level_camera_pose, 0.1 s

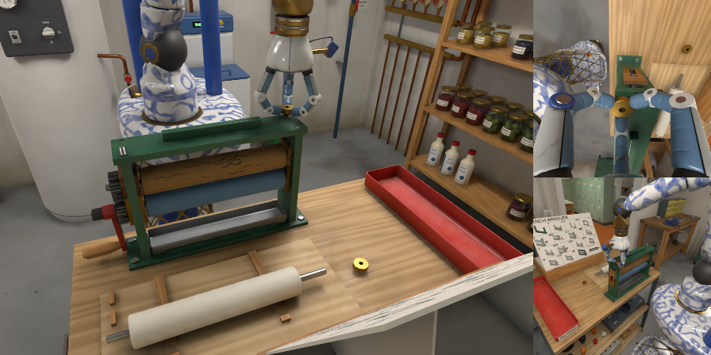R 45 275 660, 0 100 0, -8 0 -100, 23, tips 0 -19 131, 17 10 131, -17 9 131. Base. Camera 519, 1 54 84, 100 -2 0
R511569415500600500492500400023t500500500i500500500m500500500 B500500500

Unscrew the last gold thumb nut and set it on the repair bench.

R511569415500600500537500407008t500509494i486491490m516493489
